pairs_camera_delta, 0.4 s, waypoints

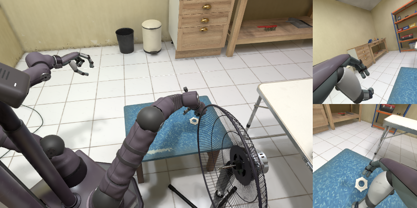R 218 52 1264, -25 45 86, 94 -8 32, 79, tips 15 -7 140, 24 87 140, 6 88 140, -9 33 70, -22 31 63. L -361 -184 1099, 56 44 70, -38 89 -25, 34, tips 15 -17 139, 24 -66 140, 6 -66 141, -9 -32 70, -22 -32 62. Camera 1406, -2 -73 -69

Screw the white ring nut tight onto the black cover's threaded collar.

R: position x=+22 y=+15 z=+31 rotation rx=-14.9 ry=+13.6 rz=-1.9 grip=-7 thumb thumb_x=+0 thumb_y=+4 thumb_z=+0 index index_x=+0 index_y=-3 index_z=+0 middle middle_x=+0 middle_y=-3 middle_z=+0 ring ring_x=+0 ring_y=+0 ring_z=+0 little little_x=+0 little_y=+0 little_z=+0 | L: position x=+0 y=+0 z=+0 grip=-1 thumb thumb_x=+0 thumb_y=+0 thumb_z=+0 index index_x=+0 index_y=+0 index_z=+0 middle middle_x=+0 middle_y=+1 middle_z=+0 ring ring_x=+0 ring_y=+0 ring_z=+0 little little_x=+0 little_y=+0 little_z=+0
